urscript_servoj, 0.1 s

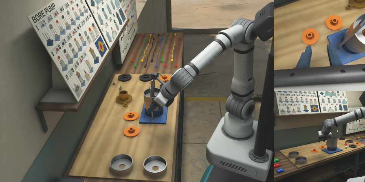R joints -65 -1 113 -43 55 -99, 367 364 139, 64 5 -77, 9 -100 1, 36. Torso joints 280. Base. Camera -178 1279 871, 48 -71 -51, -86 -51 -9
servoj([-1.1330, -0.0187, 1.9651, -0.7510, 0.9522, -1.7281])
rq_move(172)
set_torso([0.280])
set_base([0.000, 0.000, 0.0000])

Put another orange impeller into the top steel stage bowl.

servoj([-1.0656, 0.0640, 1.9506, -0.7529, 0.7671, -1.8570])
